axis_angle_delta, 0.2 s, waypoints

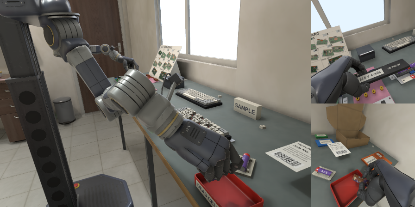R 347 -719 90, 36 10 -93, 52 -85 11, 5, tips 18 33 107, 19 61 109, 6 45 63, -10 43 56, -22 42 50. L 425 290 132, 16 -42 -89, -99 0 -17, 26, tips 15 -26 124, 23 -67 126, 6 -67 126, -10 -43 56, -22 -42 51. Base. Camera 131 -990 363, 30 89 -34, 93 -35 -8

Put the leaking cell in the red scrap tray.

right position: -0.2 -1.3 -1.1; rotation: 0.77 -0.10 -0.63 1.9; gripper: 0.0; thumb: 0.2 1.9 -1.2; index: 0.4 -1.8 -1.2; middle: 0.0 -0.1 0.0; ring: 0.0 0.0 0.0; little: 0.0 0.0 0.0
left position: 0.0 0.0 0.0; rotation: -0.93 0.37 0.03 0.1; gripper: 1.1; thumb: 0.1 -1.7 -0.5; index: 0.0 1.0 -0.3; middle: 0.0 0.8 -0.3; ring: 0.0 0.0 0.0; little: 0.0 0.0 0.0
base: 0.0 0.0 0.0
